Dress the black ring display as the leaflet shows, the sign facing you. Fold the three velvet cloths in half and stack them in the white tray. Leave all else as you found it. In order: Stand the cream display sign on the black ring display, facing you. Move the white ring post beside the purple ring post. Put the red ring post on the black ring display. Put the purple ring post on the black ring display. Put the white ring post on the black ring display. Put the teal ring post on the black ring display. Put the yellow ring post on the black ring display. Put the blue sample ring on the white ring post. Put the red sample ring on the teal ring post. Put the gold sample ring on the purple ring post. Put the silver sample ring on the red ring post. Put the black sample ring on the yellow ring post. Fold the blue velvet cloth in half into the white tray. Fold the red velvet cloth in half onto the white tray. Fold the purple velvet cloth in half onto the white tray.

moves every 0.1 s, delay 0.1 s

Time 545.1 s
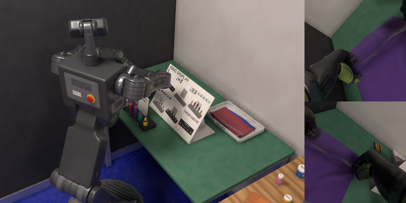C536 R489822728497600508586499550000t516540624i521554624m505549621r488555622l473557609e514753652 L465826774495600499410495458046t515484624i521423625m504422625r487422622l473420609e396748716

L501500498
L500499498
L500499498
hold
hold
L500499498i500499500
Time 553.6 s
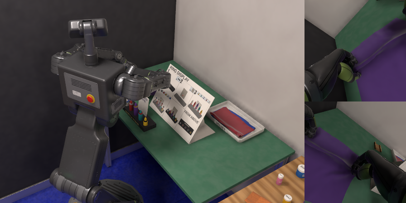C536 R488822728497600508586499550000t516540624i521554624m505549621r488555622l473557609e514753652 L465825774500600502411501454030t515476625i521431625m504430625r487430622l473428609e392746717

hold
L500498498
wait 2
L500499498
L501500498499500501500
L501502499498500502500
L502503499
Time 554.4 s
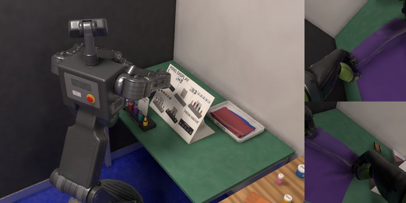C536 R488822728497600508586499550000t516540624i521554624m505549621r488555622l473557609e514753652 L465825774499600501411500454030t515476625i521431625m504430625r487430622l473428609e392746717

L501503498499500501500
L501502497
L500501498
hold
hold
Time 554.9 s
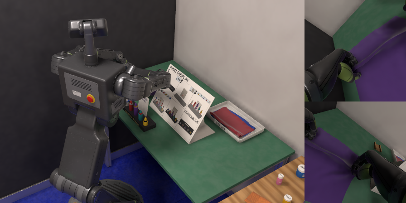C536 R488822728497600508586499550000t516540624i521554624m505549621r488555622l473557609e514753652 L465827774497600499411497455030t515476625i521431625m504431625r487430622l473428609e395748716

hold
L500499498
L501499499
L502499499
L503499499i500499501
L504499499
L504499500
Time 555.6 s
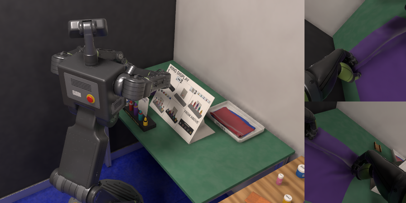C536 R488822728497600508586499550000t516540624i521554624m505549621r488555622l473557609e514753652 L466827775498600500411498455029t515476625i521432625m504432625r487430622l473428609e397749715

L503499499i500496501
L503499499
L503499499i500495501m501498501
Li500495501
Li500494501
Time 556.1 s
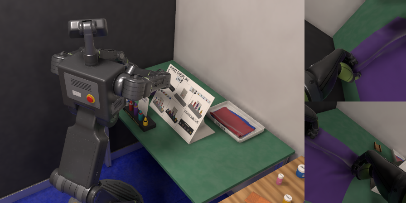C536 R488822728497600508586499550000t516540624i521554624m505549621r488555622l473557609e514753652 L468827775498600499411498455029t515476625i521433625m504431625r487430622l473428609e400750714

hold
Lm500499501
Lm499499501
L501500498i500495500
Lm499498500
L501500498
L501500499501500500500
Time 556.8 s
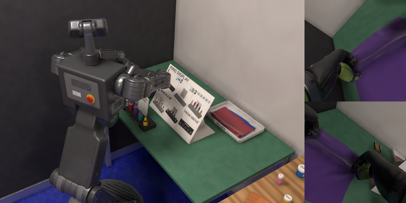C536 R488822728497600508586499550000t516540624i521554624m505549621r488555622l473557609e514753652 L468827776498600500411498455030t515476625i521430625m504432625r487430622l473428609e401750714

L502499499i501496501
hold
L502500499500500499500
Li500497501
L501500498
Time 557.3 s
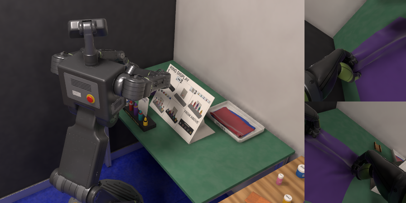C536 R488822728497600508586499550000t516540624i521554624m505549621r488555622l473557609e513753652 L469827776499600500411499455030t515476625i521431625m504431625r487430622l473428609e402751713

L501499498501500500500
Li500495501m501498501
hold
hold
Lt500498500i500497501m500500501r500502500l500501500
L499500497t500494500i500504500m500505500r500506500l500505500
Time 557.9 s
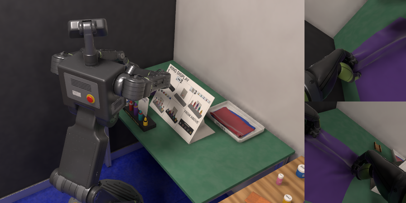C536 R488822728497600508586499550000t516540624i521554624m505549621r488555622l473557609e513753652 L469827776499600501411500455030t515476625i521431626m504430625r487430622l473428609e402751713

L498500496i500505500m500505500
L497500496t500495500i500506500m500506500r500506500l500505500
L496500496500500500500t500496499i500504499m500502499r500505500l500506500
L496500495t501488496i500510497m500504498r500505500l500506500
L496500496t502480493i499514496m500505498r500504500l500505500
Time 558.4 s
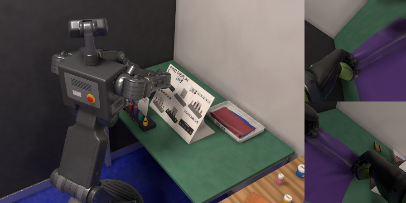C536 R489822728496600508586499550000t516540624i521554624m505549621r488555622l473557609e514753652 L469827776500600501411501455018t515468624i521435626m504436625r487439622l473436609e400750714

L497499497m500505499
hold
Lt500494498r500502500l500501500
Lt500497500i500504499l500501500
Lt500501501i500502500r500502500l500502500
Lt499503501i500501500m500500501
Lt499504501r500502500l500502500
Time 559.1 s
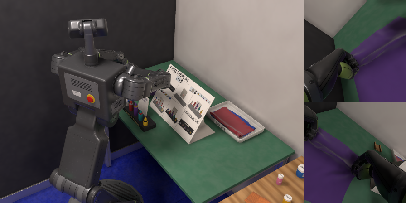C536 R488822728497600508586499550000t516540624i521554624m505549621r488555622l473557609e514753652 L468827776500600501411500455001t516457622i520443624m504441624r487444622l473442609e399750714

Lt499504502
Lt500504502i501499501m500499501
Lt500503501
Lr500501500l500501500
hold
Ll500501500
hold
Lt501491499i499509497m500509496r500499500l500499500
hold
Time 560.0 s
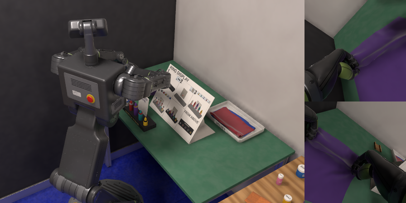C536 R488822728497600508586499550000t516540624i521554624m505549621r488555622l473557609e514753652 L468827776500600501411500455007t515464624i521443625m504441625r487446622l473444609e399750714

Li500508497m500508496
Lm500505497
hold
hold
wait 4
R501497499 L499498498
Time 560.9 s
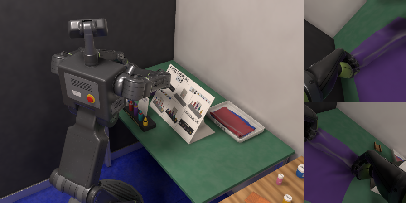C536 R488822728497600508586499550000t516540624i521554624m505549621r488555622l473557609e514753652 L468827776500600501411500455000t516461624i522447624m504449621r487445622l473443609e399750714

R501496499 L499496498
R501495499 L500494498
R501494499 L500493497
R502494499501500500500 L499492497
R502494500 L499491498
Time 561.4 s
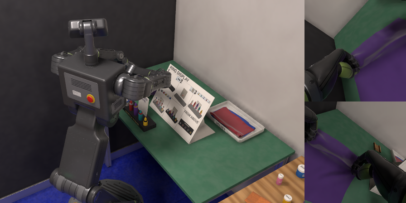C536 R489820728496600508586499550000t516540624i521554624m505549621r488555622l473557609e514752652 L468826775500600501411500455000t516461624i522447624m504450621r487445622l473443609e398749715

R502494500 L499489498
R502494500 L499486496501501500500
R501494499501499501500 L498485496501502500500
R501494499 L498485496500502500500
R502495499 L498485496500502500500
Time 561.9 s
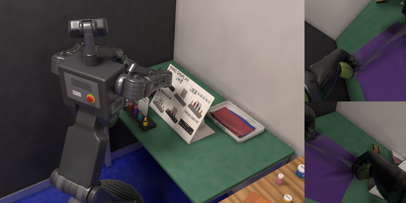C536 R489818728496599509586499551000t516540624i521554624m505549621r488555622l473557609e515751652 L467820775500600502410500456000t516461624i522447624m504450621r487445622l473443609e393745717

R502495499 L498486496
R501495499 L498488497500501500500e498492502
R501496499 L499490498500501500500
hold
hold
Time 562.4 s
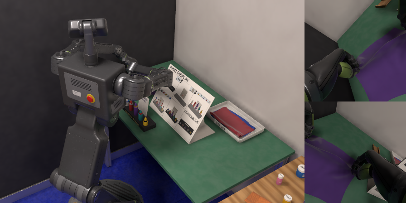C536 R490816729496599509586499551000t516540624i521554624m505549621r488555622l473557609e516750652 L466815774500600502409501458000t516461624i522447624m504450621r487445622l473443609e390741718

hold
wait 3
R500495499 L500494498
R501490499 L500490498
R501485499 L500485498
R501483498501499500500 L499483497500499500500
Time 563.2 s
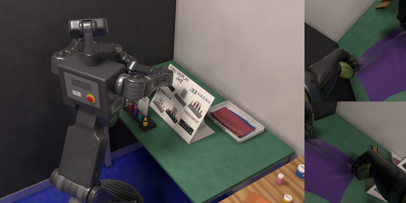C536 R490814729496599509586499551000t516540624i521554624m505549621r488555622l473557609e517749652 L466812774500600502409501458000t516461624i522447624m504450621r487445622l473443609e390740719

R501481498 L499480498
R501480499 L500480498
R501481499 L500480498
R501481498500499500500 L500481498500499500500
R501481498 L500481499
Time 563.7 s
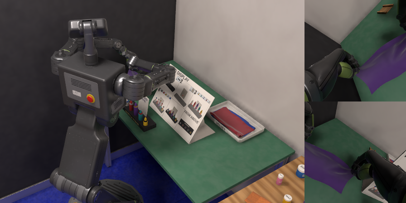C536 R491804729496599510586499552000t516540624i521554624m505549621r488555622l473557609e519744652 L466803774500600502410501457000t516461624i522447624m504450621r487445622l473443609e386734720

R501481499 L500481498e500488501
R502480499 L500480498501499499500
R502479499500499500500 L500479497
R503477499500498500500 L500477496500498500500
R505474499500497500500 L501474496500497501500
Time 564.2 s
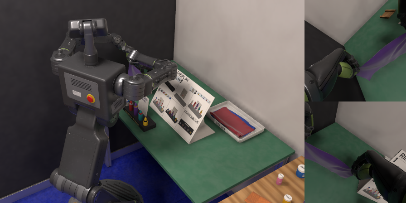C536 R491794729495599510585499553000t516540624i521554624m505549621r488555622l473557609e522739652 L466793774501600503410502456000t516461624i522447624m504450621r487445622l473443609e384727721

R507472498500496500500 L501472495500496501500
R508471498499495500500 L501471495500496500500
R508471499500495500500e508488496 L501471495500496500500
R508471500500495500500e507489496 L501470495500495501500e500481498
R507471499500496501500 L501470494499495501500e502480498
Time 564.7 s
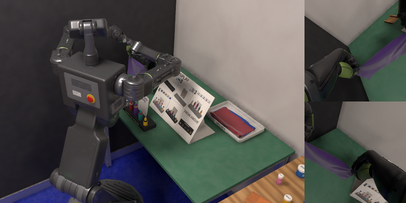C536 R495780729495599509580499560000t516540624i521554624m505549621r488555622l473557609e526731650 L466779772500600503414501449000t516461624i522447624m504450621r487445622l473443609e381719721

R508470499500496501500 L502469494500496500500
R508471499500495500500 L502470494500496500500
R508470499500495500500 L501469495500495501500
R508470499500496501500 L501470494500495501500
R508470500500496501500 L502471493500496500500
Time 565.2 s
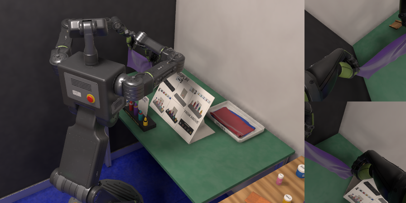C536 R499764729493599508575500566000t516540624i521554624m505549621r488555622l473557609e530723648 L467763770499600502419500442000t516461624i522447624m504450621r487445622l473443609e380709719

R508471500500495500500 L502470494500495500500
R508471500500494500500 L501470494500494500500e505483496
R509471501500494500500 L502470493500494500500e506482495
R509471501500494500500 L502471493500495500500
R509471501500494500500 L502471493500494501500
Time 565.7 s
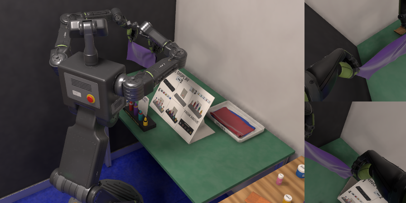C536 R503749731492599507568500573000t516540624i521554624m505549621r488555622l473557609e532716645 L468748767499600502425500434000t516461624i522447624m504450621r487445622l473443609e381700717

R509471501500494500500 L502470493500494501500
R509471501500494500500 L502470493500494500500
R509471501501494500500 L501470494500494500500
R508471501501495500500 L502470494500494500500e508485493
R508471501500495500500 L502470493500494500500e509484493
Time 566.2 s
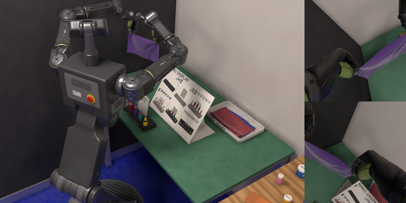C536 R508734732491599506559500581000t516540624i521554624m505549621r488555622l473557609e532709643 L468732764498600501433500426000t515461624i522447624m504450621r487445622l473443609e383693714

R508471500500494500500 L502471493500494500500e509486493
R508472500500494500500 L502472493500495500500
R507477500500495500500 L501477494500496500500
R505483500501497500500 L501482495501497500500
R502491500 L500490497
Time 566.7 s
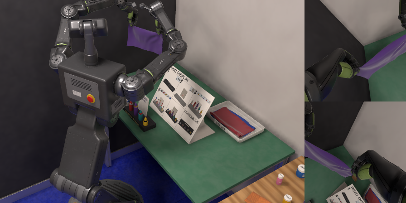C536 R512720733491599505551501586000t516540624i521554624m505549621r488555622l473557609e531702643 L469719761499600501440500420000t515461624i522447624m504450621r487445622l473443609e386685711

L500496499500499500500
hold
hold
L499499498
hold
hold
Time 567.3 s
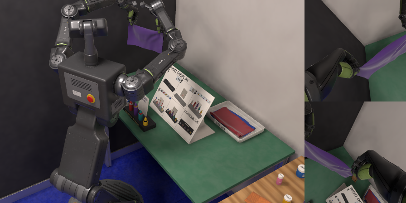C536 R512719733491599506551500586000t516540624i521554624m505549621r488555622l473557609e530701643 L469718761498600501441500419000t515461624i522447624m504450621r487445622l473443609e387684710

R500499498
hold
B500499499
B503494494
R500499498500499500500 B508485484
B512474473
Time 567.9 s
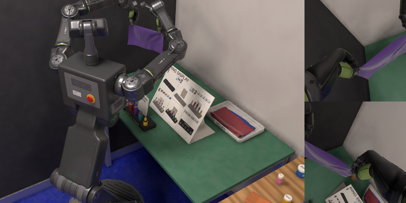C536 R514719732491599506552500586000t516540624i521554624m505549621r488555622l473557609e532701642 L471717761499600501440500420000t515461624i522447624m504450621r487445622l473443609e388684710

B516463464
B520454455
B523447448
R500498497500500500500 B525442443
B526440441
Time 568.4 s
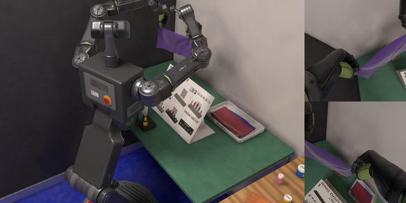C536 R560719713491599507564500577000t516540624i521554624m505549621r488555622l473557609e559702623 L523718748498600501428500431000t515461624i522447624m504450621r487445622l473443609e427684711

B526439439
B525440439
B524443443
B523447447
B521453454
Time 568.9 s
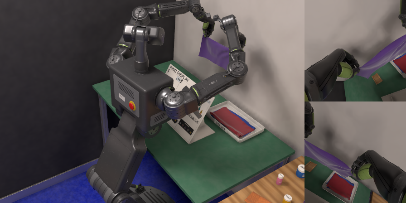C536 R614719675493599508579500561000t516540624i521554624m505549621r488555622l473557609e593701588 L585717717499600502415500448000t515461624i522447624m504450621r487445622l473443609e483684703

B517462462
B513472472
B508483482
hold
hold
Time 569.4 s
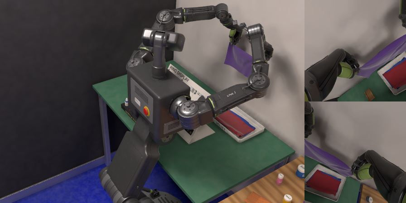C536 R638719651494599509586500551000t516540624i521554624m505549621r488555622l473557609e610701565 L614717696499600502409500458000t516461624i522447624m504450621r487445622l473443609e515684693

hold
hold
hold
hold
hold
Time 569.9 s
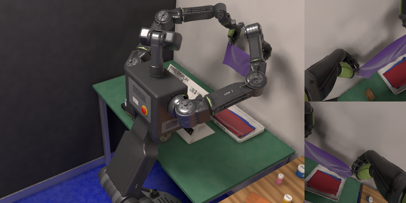C536 R637719652494599509586500552000t516540624i521554624m505549621r488555622l473557609e610701564 L613718698499600501409500458000t516461624i522447624m504450621r487445622l473443609e516684692

hold
hold
hold
R499499499
hold
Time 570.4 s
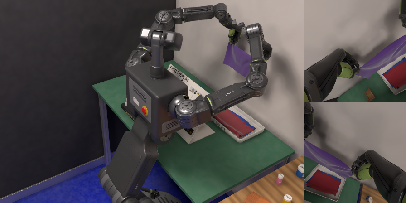C536 R637719652494599509586500552000t516540624i521554624m505549621r488555622l473557609e610701564 L613717698499600502409500458000t516461624i522447624m504450621r487445622l473443609e516684692

hold
hold
hold
hold
hold
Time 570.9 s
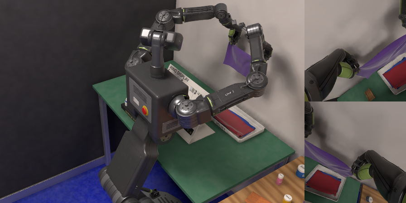C536 R637719652494599509586500552000t516540624i521554624m505549621r488555622l473557609e610701564 L613717697499600502409500458000t516461624i522447624m504450621r487445622l473443609e516684692

hold
hold
hold
R500504498 L500504497
R502511496 L501511496
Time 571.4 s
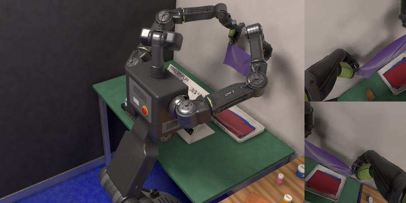C536 R637719652494599509586500552000t516540624i521554624m505549621r488555622l473557609e610701564 L613718697499600502409500458000t516461624i522447624m504450621r487445622l473443609e516684692

R504520495500499500500 L502520494500499500500
R505526494500498500500 L503526493500498500500
R505529493 L503530492
R506529493500499500500 L502529492500499500500
R505529493 L502529492500499500500e505507501
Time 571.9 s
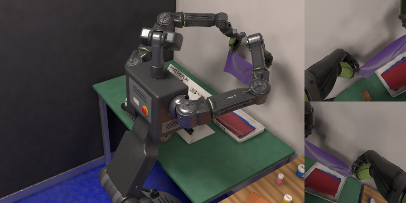C536 R640732650494599509585500553000t516540624i521554624m505549621r488555622l473557609e613708560 L615731695499600501410500456000t516461624i522447624m504450621r487445622l473443609e517688694

R505528494500499500500 L502528492500499499500
R505528494501498500500 L503528492500499499500
R505529494 L502529492500498500500
R504528494500499500500 L502528493
R503527495 L502528494
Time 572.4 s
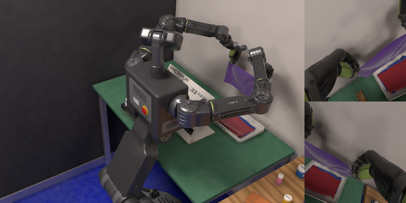C536 R643748647494599509583500555000t516540624i521554624m505549621r488555622l473557609e615717554 L617747691499600501412500453000t515461624i522447624m504450621r487445622l473443609e520692695

R502527497500499500500 L501527496e508510499
R502526497 L501526497500499500500
R502525498 L501524497
R502525498 L501525497
R502525498500499499500 L500525498
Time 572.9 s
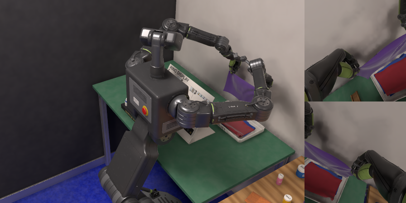C536 R645763646494599509583500556000t516540624i521554624m505549621r488555622l473557609e616724552 L618761689499600501412500452000t515461624i522447624m504450621r487445622l473443609e523697695

R501525498 L500526498
R502525498 L500525497e508511498
R502525498 L501525497500499499500
R502525497 L501525497
R501524498 L501524497
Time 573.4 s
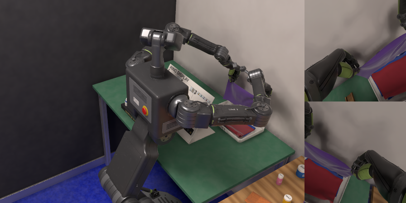C536 R646777645494599508582500557000t516540624i521554624m505549621r488555622l473557609e616731550 L619776688499600501412500452000t515461624i522447624m504450621r487445622l473443609e526704695

R501519498 L500519498
R500513499 L499514499
R500507499 L499507499
hold
hold
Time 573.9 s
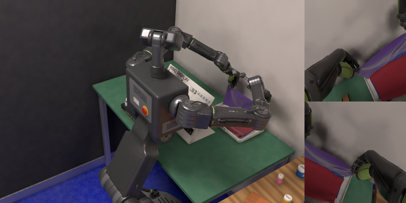C536 R647785644494599508582500557000t516540624i521554624m505549621r488555622l473557609e615736550 L620784688499600501413500452000t515461624i522447624m504450621r487445622l473443609e528709695

R498498499
hold
hold
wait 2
R499499500 L499499500
L499499501
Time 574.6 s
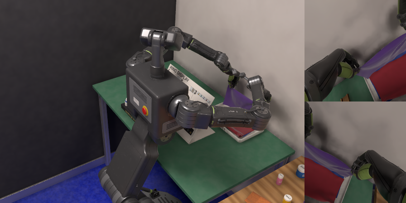C536 R647785644494599509582500557000t516540624i521554624m505549621r488555622l473557609e615736550 L620784688499600501413500452000t515461624i522447624m504450621r487445622l473443609e529709695

hold
hold
hold
R499501499 L500502500
R499504499 L502505500
R500508498 L504509500
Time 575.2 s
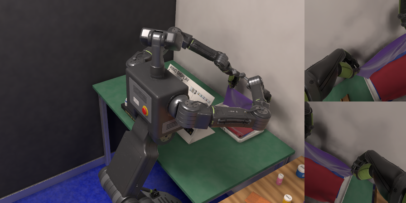C536 R647786644494599509582500557000t516540624i521554624m505549621r488555622l473557609e615736550 L620785688499600501413500452000t515461624i522447624m504450621r487445622l473443609e529710695

R500511498 L505511500e509507494
R500511497 L504512500
R499510497 L501510499
R497508497 L497509497
R495507498500500501500 L494507496500500500500
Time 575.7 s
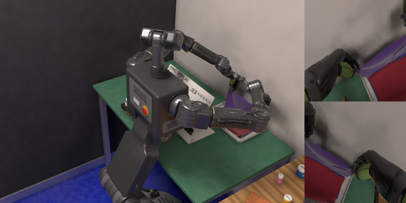C536 R648792643494599509582500557000t516540624i521554624m505549621r488555622l473557609e615738549 L622791689499600501413500451000t515461624i522447624m504450621r487445622l473443609e532713693

R494505497 L491506495500500501500
R494503497499499501500 L489504494499500501500
R494502496499499501500 L488503493499500502500
R494503496499500501500 L489503493
L492503496
